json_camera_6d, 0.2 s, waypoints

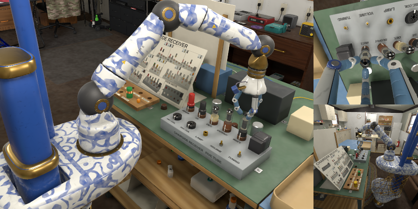R 329 31 1081, -5 87 49, -4 -49 87, 29, tips 0 -23 146, 18 11 146, -19 11 145. Base. Camera 1528, 3 -86 -51
{"arm": {"position": [0.329, 0.031, 1.081], "rotation": [-0.998, -0.026, -0.059, -0.039, -0.493, 0.869], "gripper": 0.029, "thumb": [0.000, -0.023, 0.146], "index": [0.018, 0.011, 0.146], "middle": [-0.019, 0.011, 0.145]}, "base": [0.000, 0.000, 0.000]}

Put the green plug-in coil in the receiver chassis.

{"arm": {"position": [0.314, 0.010, 1.082], "rotation": [-0.998, -0.027, -0.060, -0.038, -0.493, 0.869], "gripper": 0.039, "thumb": [0.000, -0.028, 0.146], "index": [0.024, 0.014, 0.146], "middle": [-0.024, 0.013, 0.146]}, "base": [0.000, 0.000, 0.000]}
